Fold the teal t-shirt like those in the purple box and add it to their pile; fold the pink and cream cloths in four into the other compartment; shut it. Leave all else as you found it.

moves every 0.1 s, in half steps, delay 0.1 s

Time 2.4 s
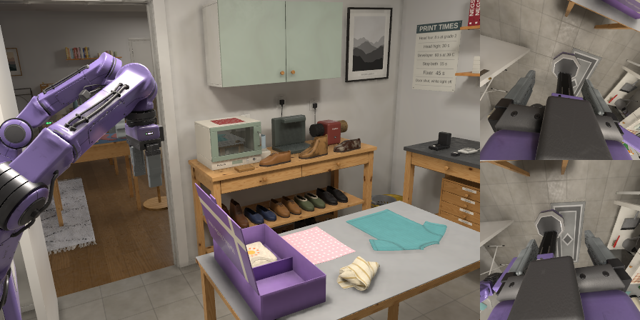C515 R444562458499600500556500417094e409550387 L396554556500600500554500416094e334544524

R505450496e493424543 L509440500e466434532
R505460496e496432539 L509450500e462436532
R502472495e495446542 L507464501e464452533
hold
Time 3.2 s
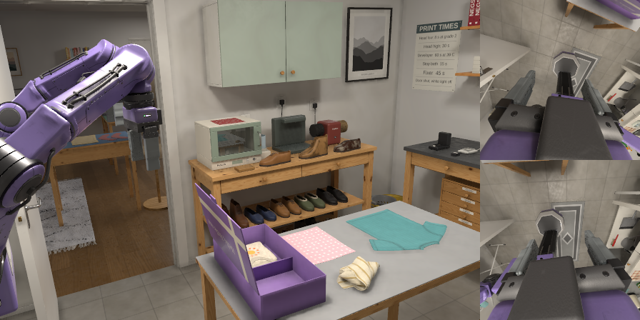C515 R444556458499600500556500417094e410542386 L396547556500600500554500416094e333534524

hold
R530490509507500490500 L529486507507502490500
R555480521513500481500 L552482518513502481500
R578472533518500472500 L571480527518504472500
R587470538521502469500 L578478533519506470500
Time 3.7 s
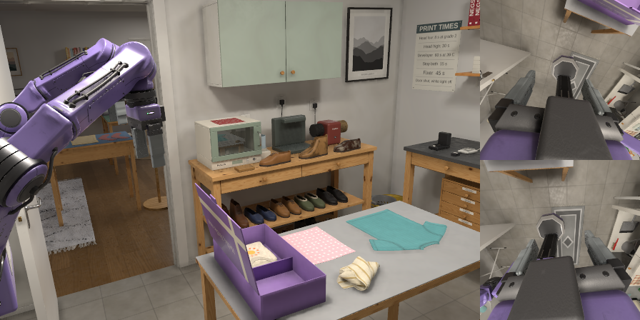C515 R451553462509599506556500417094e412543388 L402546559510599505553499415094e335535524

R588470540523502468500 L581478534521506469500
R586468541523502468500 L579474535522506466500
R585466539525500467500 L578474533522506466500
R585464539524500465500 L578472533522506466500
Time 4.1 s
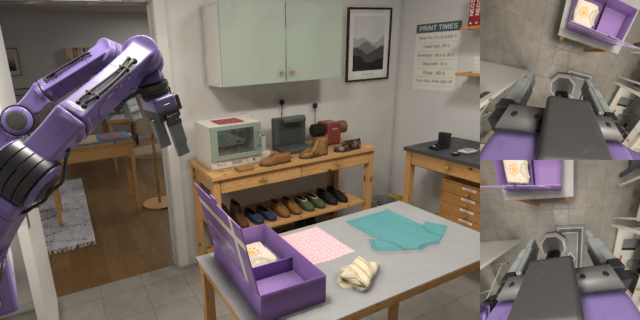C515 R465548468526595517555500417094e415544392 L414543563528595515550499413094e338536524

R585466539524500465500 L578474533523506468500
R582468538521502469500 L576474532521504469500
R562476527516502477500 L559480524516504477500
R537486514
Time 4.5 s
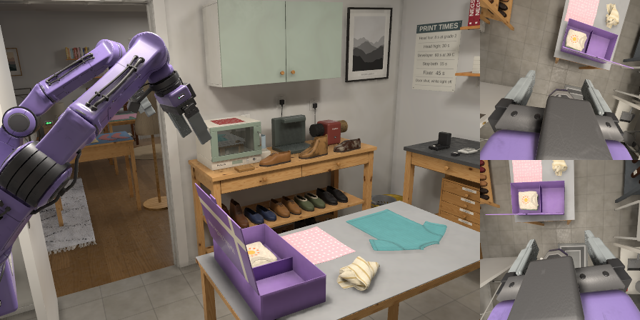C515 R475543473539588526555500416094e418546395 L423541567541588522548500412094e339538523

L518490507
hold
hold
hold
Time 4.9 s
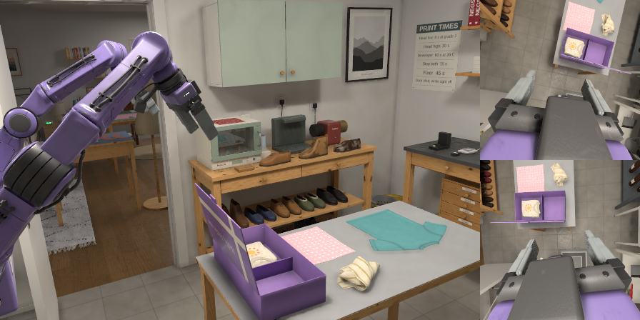C515 R477542474542587527554500416094e418546396 L424540568544587524547500412094e340538523

hold
hold
R505504496 L509496500
R506504493 L510496498
hold
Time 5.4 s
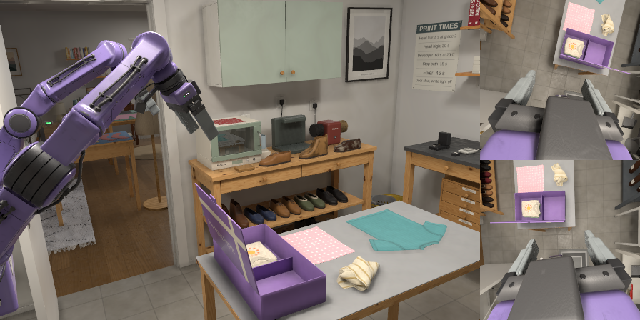C515 R477543474542587527554500416094e418547396 L424540568544587524547500412094e340538523

L510496498
hold
hold
hold
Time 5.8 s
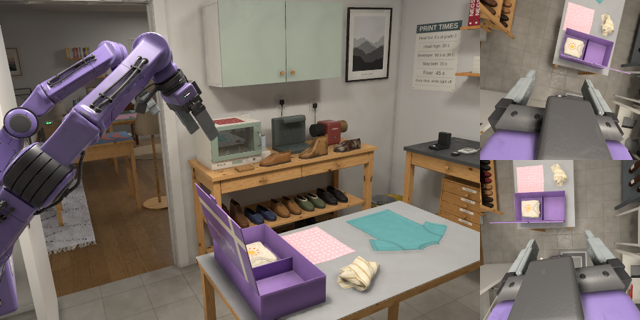C515 R478543474542587527554500416094e419547395 L425540568544587524547500412094e340538523

hold
B500500504
B500500514
B500500528
R501502502 L504496505 B500500541
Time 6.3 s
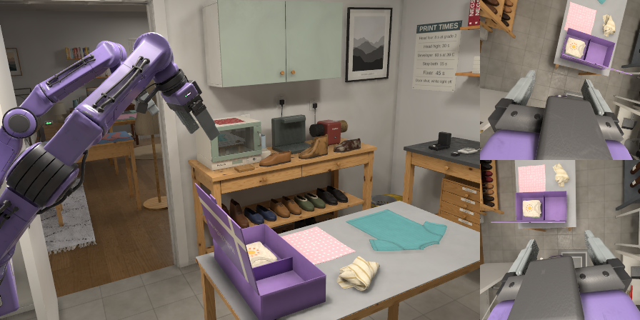C515 R477543479541587529558500418094e420547399 L421540571543587525550501414094e337538524

L501496506499498498500 B500500553
B500500562
R498502501 L502494504 B500500570
R499502498500498500500 L503494503 B500500574
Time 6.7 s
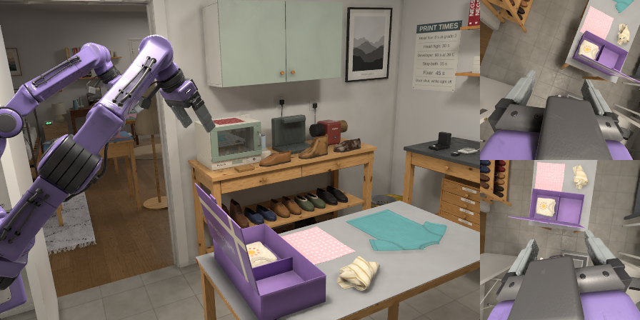C515 R469543507535587535571500429094e428547418 L397541588538587532565500424094e323537525

R501502497 B500500578
B500500579
B500500577
B500500573
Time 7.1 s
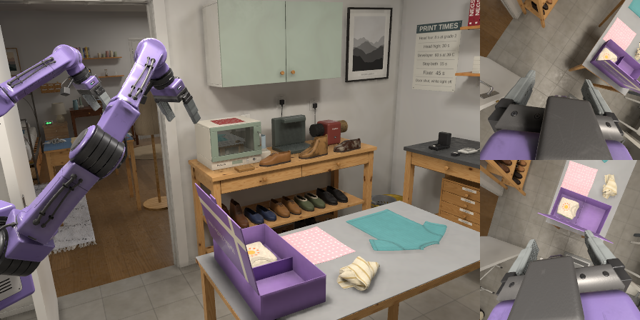C515 R451544543524587543587501450094e431546443 L362541604528587541582500443094e305537524

B500500566
L478496490500500500500 B500500560
R454482485 L447498480 B500500549
R440476483502500495500 B500500537
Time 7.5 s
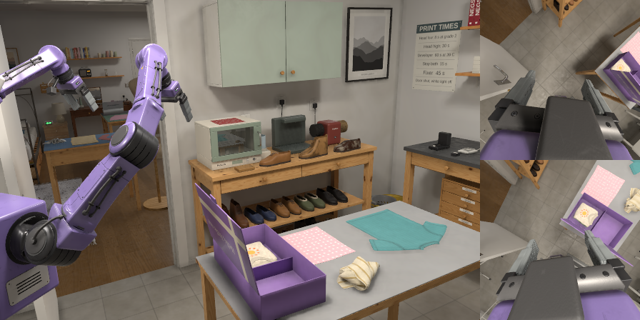C515 R436544564517587547594501465094e428543462 L338540609521587545590501457094e284532516

L453504477 B499500524
R500502489 L495510483 B500500511
L533514485
hold
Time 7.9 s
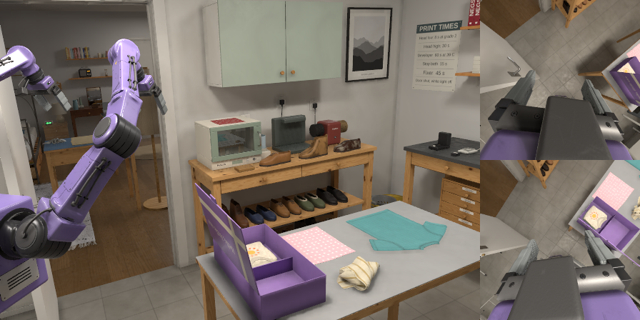C515 R426542567517587547595499468094e428544466 L327540609521587545592499460094e280531512

L522506486499500503500
hold
R471494493
hold
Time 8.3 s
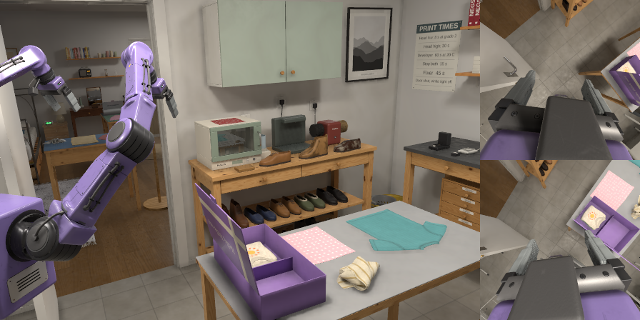C515 R430543565516587547595500468094e428543466 L331540608520587545591500460094e280531513

hold
hold
hold
L500506489
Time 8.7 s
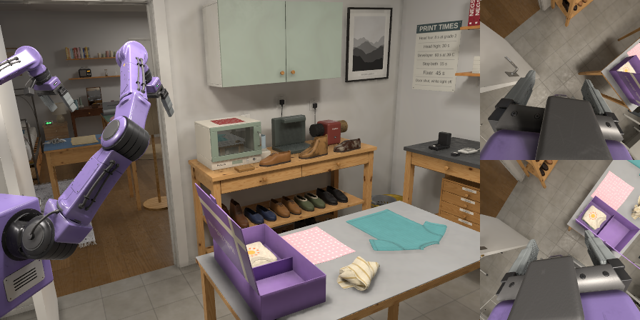C515 R431543566516587547595501468094e428543466 L332540608519587545591500460094e280531513

L487506490
hold
hold
B501500500
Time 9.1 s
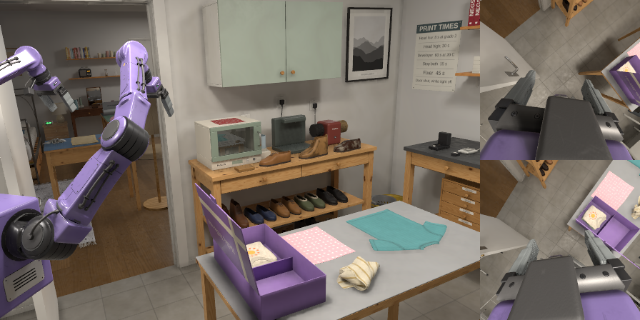C515 R429543566516587547595500468094e428543466 L330540608520587545592500460094e280531512

B505500500
B512500500
B519500501
B526500501
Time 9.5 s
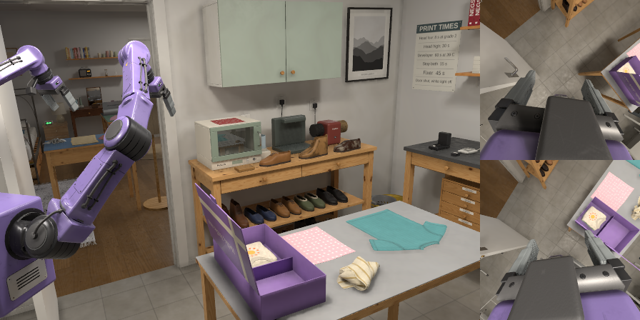C515 R431542570516586548595500468094e429543470 L332540612520587545592500460094e282531516

B532500501
B538500501
B543500502
B548500502
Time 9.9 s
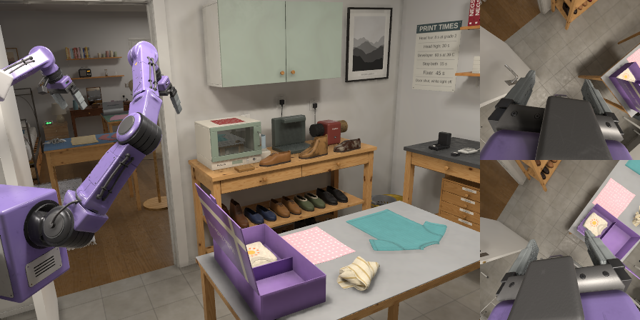C515 R436543587516587548595500468094e434544485 L336540629520587545592500460094e286531531

B553500502
B558500503
B562500503
B565500503
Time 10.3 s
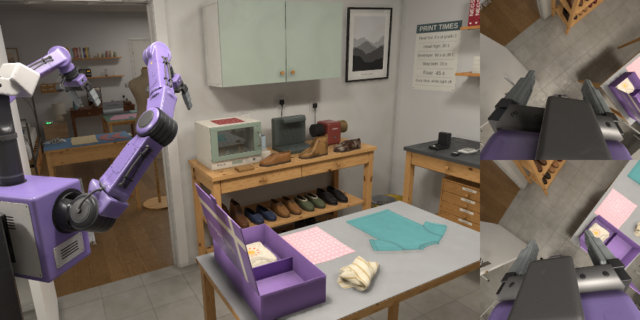C515 R443543612516587548595500469094e441543508 L343540652519587545592500461094e293531553

B568500503
B570500504
B571500503
B571500503
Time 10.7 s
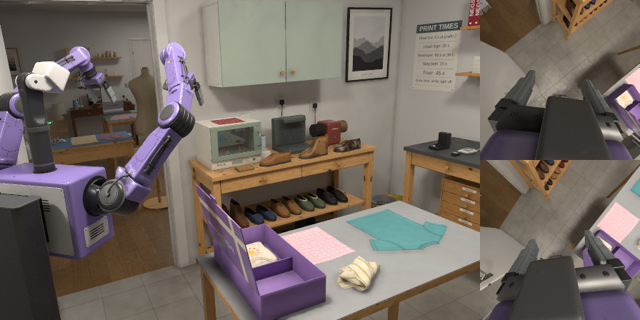C515 R450543636515587548595500470094e450543537 L350541677519587545592500462094e302531581

B571500503
L504510518 B571500504
R510518537 B571501504
L509514535 B570501504
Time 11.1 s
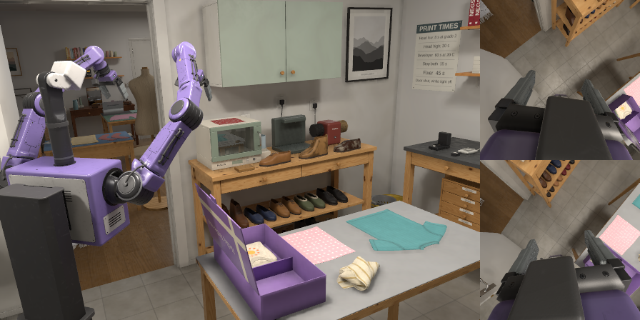C515 R457543665514587548596500471094e457544571 L357541704518587546593500463094e313535615

R502500505 L504498509 B567500502
B563500501
B559500502
L497492488 B555500503
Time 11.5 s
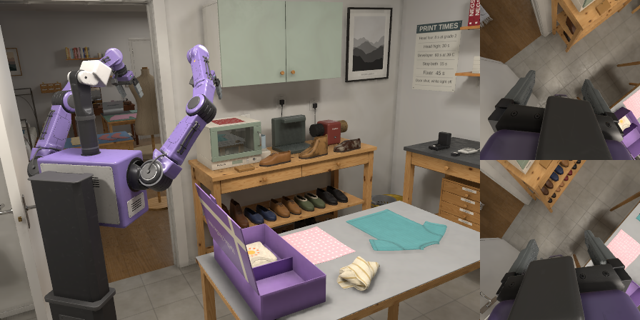C515 R465543692514587548596500471094e464544598 L364540730518587546593500463094e321535642

B550500502
L500504511500500500500 B545500502
B540500502
B534500502
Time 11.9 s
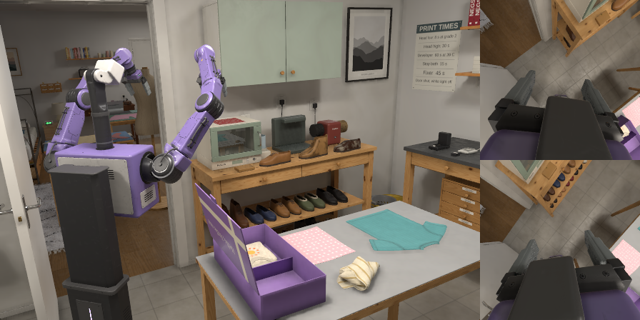C515 R471544715514587548596500472094e470544618 L370541753518587546593500464094e326535660

B528500501
B521500501
B515500501
B508500500
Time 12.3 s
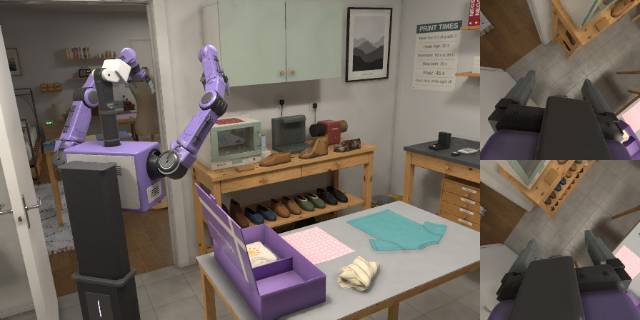C515 R472543722514587548596500472094e473544627 L371541760518587546593500464094e329535669

B504500498
B506500494
B514500488
B523500481
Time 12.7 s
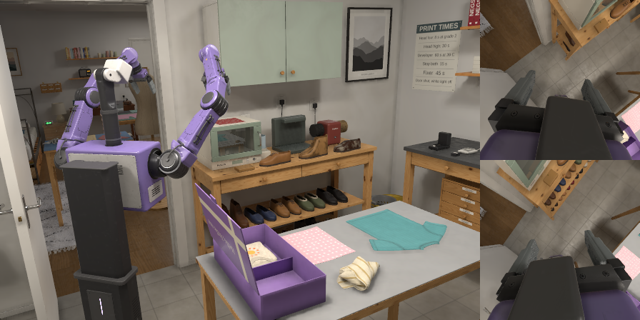C515 R474542722515586548596500471094e474544629 L374540761519587546593500463094e331535673

B531499474
R508508514 L508508514 B538499468
L508506508 B544499463
B550498459
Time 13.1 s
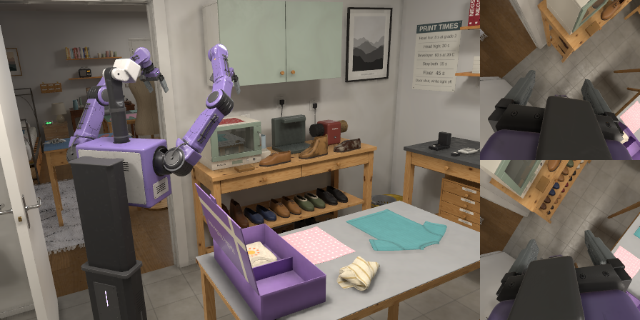C515 R490543728519587546593500463094e481544634 L393541776522587544589500455094e342535690

B556498452
R503500497 B561497449
L506502504 B565497446
B569496443
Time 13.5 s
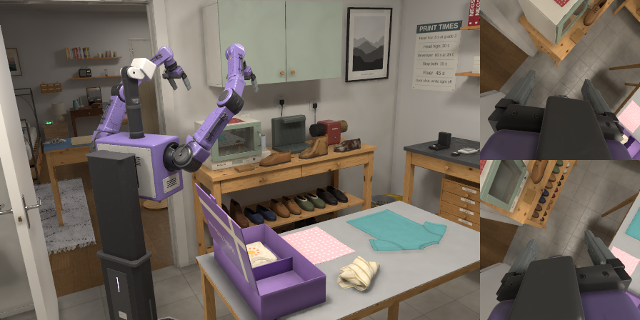C515 R520543731526587543585500447094e493544639 L432540795530587540580500440094e364535716

B571496442
B573496440
B574496440
B574496439
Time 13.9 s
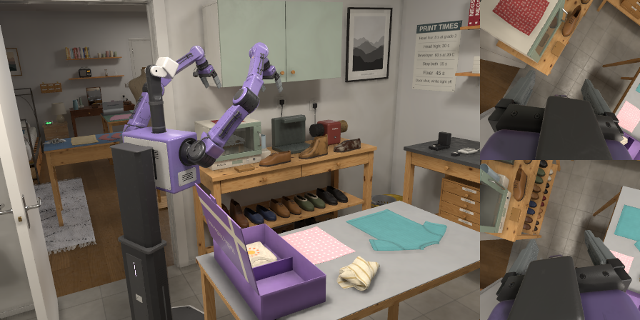C515 R548543732532587538576500435094e510544645 L472541808535587535570500429094e396535743

B572496440
B571496442
B569496444
B565496447
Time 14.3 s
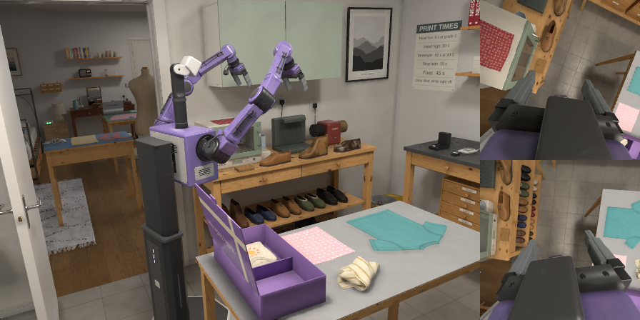C515 R579543726538587532563500423094e526544648 L517541815541587528557500418094e431535764

B560497450
B556497455
B550498460
B544498465
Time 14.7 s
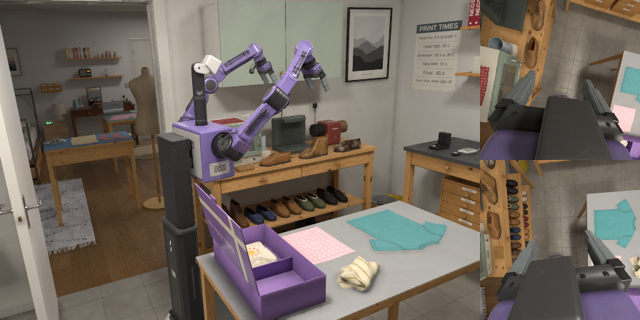C515 R606543717543587526551500414094e539544648 L558541814544587522544500410094e462535776

R496498500 B537498470
L493496499 B530499475
B522499483
R494496501 L491496500 B515499489
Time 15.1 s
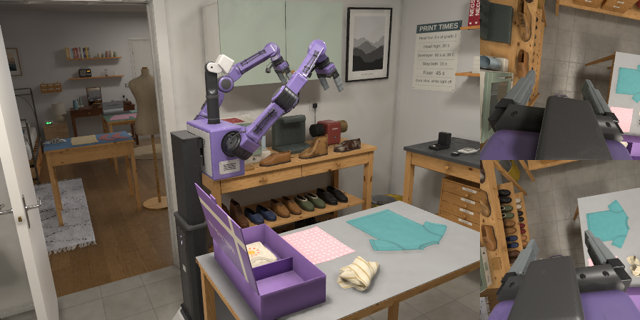C515 R616544713544587523546500411094e547544648 L574541812545587519538500407094e479535781

hold
hold
hold
R495498498
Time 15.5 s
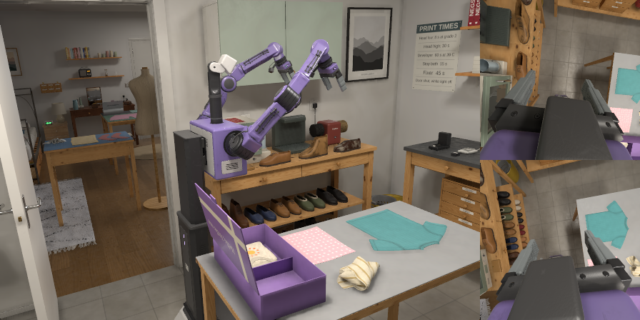C515 R617543713545587523545500411094e548544648 L575541812546587518537500407094e481535782

hold
hold
hold
hold
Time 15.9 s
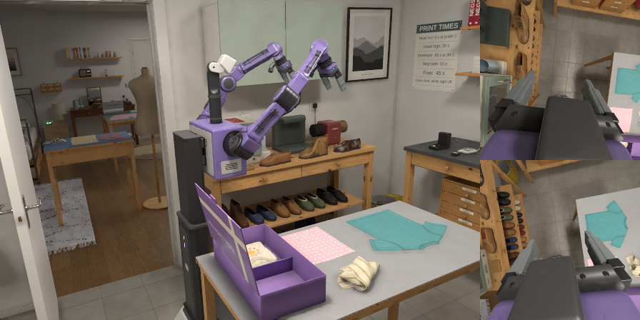C515 R617543712545587523545500411094e548544648 L576541812546587518537500407094e481535782

hold
B500500500
B504500500
B512500500
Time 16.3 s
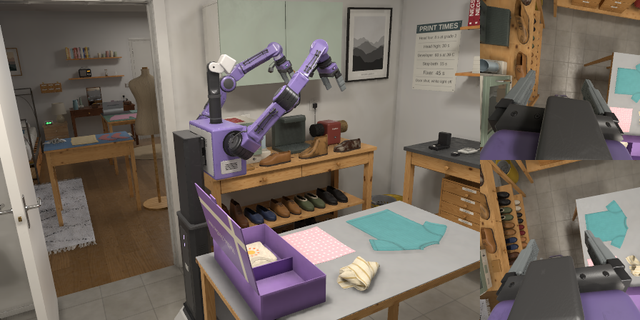C515 R617543711545586522544500410094e548544648 L576540811546587518536500407094e481535782

B522500501
B531500503
B541500505
B549501505
